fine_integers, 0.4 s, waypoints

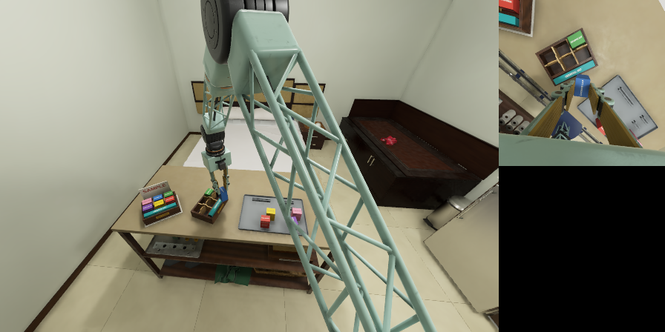R 707 426 999, -1 -2 -100, 64 -77 1, 37. Camera 66 217 1665, 79 7 -61, 8 -100 0
70723,42618,99924,29421,10637,-166,3663

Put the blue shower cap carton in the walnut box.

71921,50261,99606,31352,1809,-73,3215
